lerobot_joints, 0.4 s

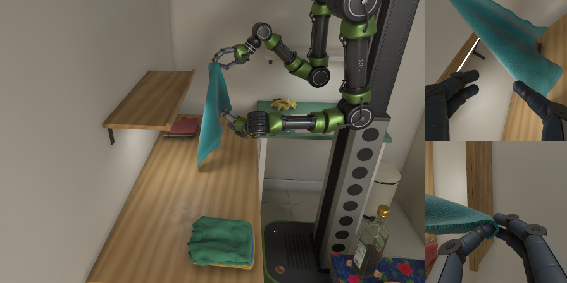R joints -10 -12 145 6 -95 -7, 506 -113 500, 92 33 -21, 19 7 98, 0, tips 0 -10 146, 12 4 147, -12 4 147. L joints 9 -19 111 50 -84 -46, 451 77 311, 66 -75 -9, -41 -26 -88, 48, tips 0 33 145, 12 -32 146, -12 -32 146. Torso joints 843. Base. Camera 398 1243 891, 8 -86 -51, -100 -9 -1
{"right_j1.pos": -9.5, "right_j2.pos": -12.0, "right_j3.pos": 144.8, "right_j4.pos": 6.2, "right_j5.pos": -95.0, "right_j6.pos": -7.3, "right_grip.pos": 0, "right_thumb_x.pos": 0.0, "right_thumb_y.pos": -9.8, "right_thumb_z.pos": 145.8, "right_index_x.pos": 11.5, "right_index_y.pos": 4.4, "right_index_z.pos": 147.0, "right_middle_x.pos": -11.5, "right_middle_y.pos": 3.6, "right_middle_z.pos": 147.3, "left_j1.pos": 9.3, "left_j2.pos": -19.3, "left_j3.pos": 111.2, "left_j4.pos": 50.5, "left_j5.pos": -84.3, "left_j6.pos": -45.5, "left_grip.pos": 38, "left_thumb_x.pos": 0.0, "left_thumb_y.pos": 33.1, "left_thumb_z.pos": 145.3, "left_index_x.pos": 11.5, "left_index_y.pos": -32.1, "left_index_z.pos": 146.3, "left_middle_x.pos": -11.5, "left_middle_y.pos": -32.2, "left_middle_z.pos": 146.3, "t1.pos": 843.3, "forward.pos": 0.0, "left.pos": 0.0, "turn_left.pos": 0.0}

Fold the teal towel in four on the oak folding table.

{"right_j1.pos": -9.5, "right_j2.pos": -12.1, "right_j3.pos": 144.8, "right_j4.pos": 6.2, "right_j5.pos": -95.0, "right_j6.pos": -7.3, "right_grip.pos": 0, "right_thumb_x.pos": 0.0, "right_thumb_y.pos": 16.0, "right_thumb_z.pos": 130.8, "right_index_x.pos": 11.5, "right_index_y.pos": -15.9, "right_index_z.pos": 136.5, "right_middle_x.pos": -11.5, "right_middle_y.pos": -16.9, "right_middle_z.pos": 135.6, "left_j1.pos": 11.2, "left_j2.pos": -21.8, "left_j3.pos": 104.9, "left_j4.pos": 63.4, "left_j5.pos": -84.1, "left_j6.pos": -43.4, "left_grip.pos": 38, "left_thumb_x.pos": 0.0, "left_thumb_y.pos": 33.0, "left_thumb_z.pos": 145.3, "left_index_x.pos": 11.5, "left_index_y.pos": -32.8, "left_index_z.pos": 146.0, "left_middle_x.pos": -11.5, "left_middle_y.pos": -32.1, "left_middle_z.pos": 146.4, "t1.pos": 843.3, "forward.pos": 0.0, "left.pos": 0.0, "turn_left.pos": 0.0}
